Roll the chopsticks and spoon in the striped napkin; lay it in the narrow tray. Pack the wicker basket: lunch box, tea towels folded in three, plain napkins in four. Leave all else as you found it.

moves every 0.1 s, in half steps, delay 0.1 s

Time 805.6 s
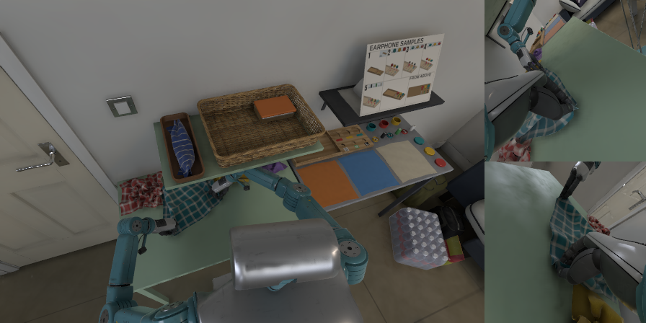C555 R488772389497600499404497471003t516541621i521558623m504561624e566709356 L438766338503600501414503448000t514457623i517444625m504448623e418729259

Rt502514494i499489496m500495498
Rt503517493i499487495m500495499
Rt503518491i499486494m500494498
R502506500t503520491i499484494
Rm500493497
Rt503520490i499483493
Rt504521490m501492498
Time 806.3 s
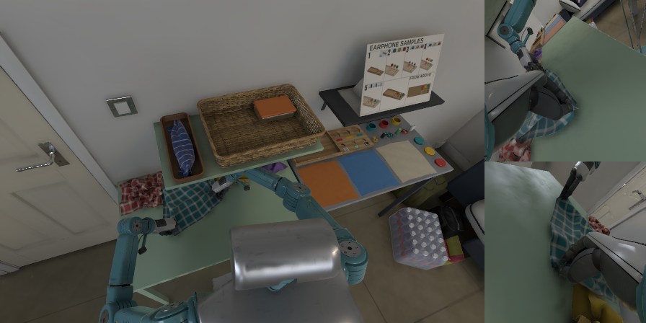C555 R488772389497600499404497471000t515543621i520557624m504558623e566709356 L438766338503600501414503448000t514457623i517444625m504448623e418729259

Ri500482493
Rt504522490m501492497
hold
Rt504524489i500482492m500492496
Ri500481492m500491496
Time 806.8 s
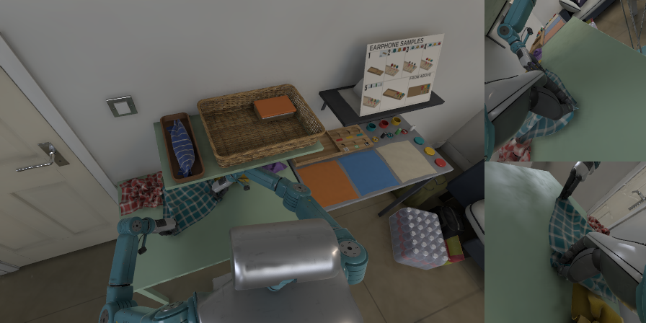C555 R488772389497600499404497471000t515543622i520557625m505557624e565709356 L438766338503600501414503448000t514457623i517444625m504448623e418729259

Rt503524488
hold
Rt503523488i491486493m500493497
Ri491486494
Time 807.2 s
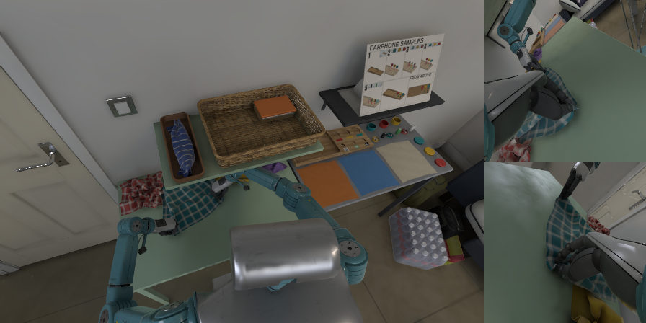C555 R488772389497600499404497471000t516545621i529553624m504554623e565709356 L438766338503600501414503448000t514457623i517444625m504448623e418729259

Ri492485493
Rt505522489i496482492
hold
hold
